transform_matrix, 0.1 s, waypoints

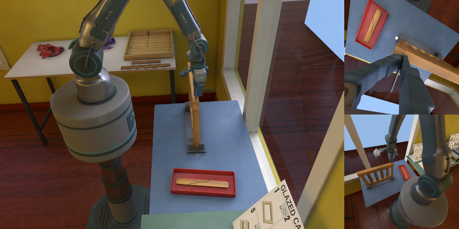R 478 55 366, -1 0 -100, -15 99 0, 4. Camera 382 -1001 1119, -2 77 -64, 100 -2 -6
matrix: -0.988 -0.153 -0.007 0.478 -0.153 0.988 -0.004 0.055 0.007 -0.003 -1.000 0.366; gripper: 0.004

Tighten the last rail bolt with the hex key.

matrix: -0.889 0.458 -0.008 0.477 0.458 0.889 0.003 0.048 0.009 -0.001 -1.000 0.365; gripper: 0.000
